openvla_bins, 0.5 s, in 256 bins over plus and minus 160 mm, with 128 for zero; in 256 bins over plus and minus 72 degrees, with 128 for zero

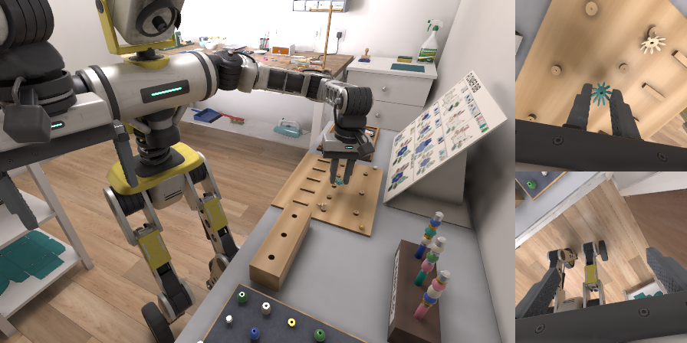R -226 32 349, 0 83 55, -73 38 -57, 110. L 215 19 703, 0 83 55, -100 -4 7, 24. Base. Camera 457, 0 -83 -56

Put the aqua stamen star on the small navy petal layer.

128 128 128 128 128 128 255 138 101 141 128 126 127 46 128 128 128
